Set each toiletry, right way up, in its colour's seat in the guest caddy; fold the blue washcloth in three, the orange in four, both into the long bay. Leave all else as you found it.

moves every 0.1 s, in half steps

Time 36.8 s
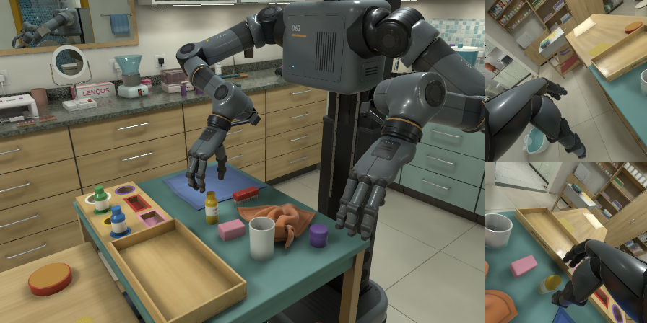C524 R482610464500600500438500422065t517506624i527587625m506587625r487540566e463545566 L557589387500600500571500570096t517513622i529394623m506393625r482393621e648563452

R500522498
R500536498i500496500m500495500
R500546498t500504500i500495500m500495500
R500552500t500504500m500495500
R500550500i500495500m500495500
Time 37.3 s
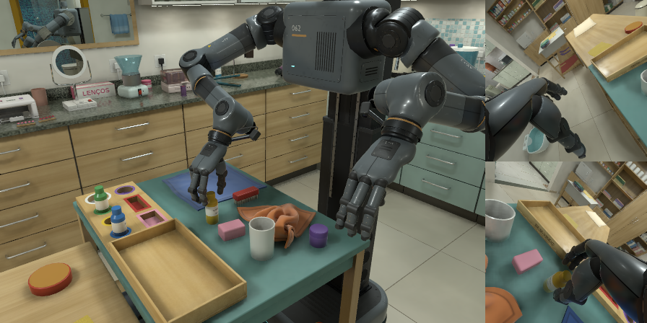C524 R483621463500600500438500422050t517513624i527580625m506579625r487540566e465550565 L557589387500600500571500570096t517513622i529394623m506393625r482393621e648563452

R500542502t500504500i500495500m500495500e509516495
R500530502t500504500i500495500m500495500
R500516500t500504500i500495500m500495500
Rt500504500i499494500m500495500
Rt500504500i499494500m500495500
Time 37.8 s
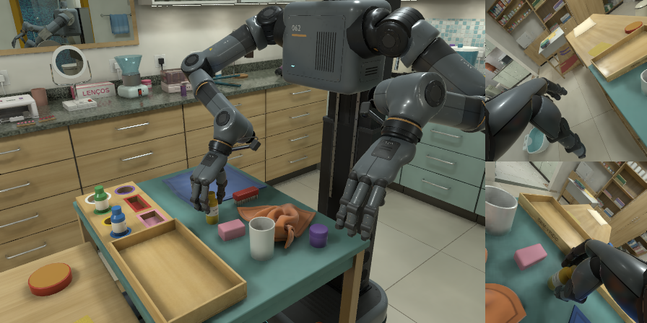C524 R483626463500600500438500422037t517518624i526572625m506571625r487540566e466553565 L557589387500600500571500570096t517513622i529394623m506393625r482393621e648563452

Rt500505500i499494500m500495500
Rt500505500i499494500m500495500
Rt500505500i499494500m500495500
Rt500501500i499494500m500499500
Rt500506499i500497499m500498499
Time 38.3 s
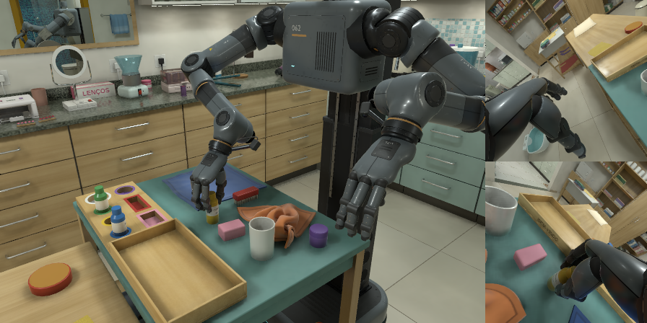C524 R483626463500600500438500422029t517521624i525565626m506567625r487540566e466553565 L557589387500600500571500570096t517513622i529394623m506393625r482393621e648563452

Rt501513497i500495498m500495498r500501498
Rt502519495i500493497m500493497r500500497
Rt502515497i500494498m500494498
R500500500t501515497i499491498m500492498r500500497
R500496500m500492497r500500497
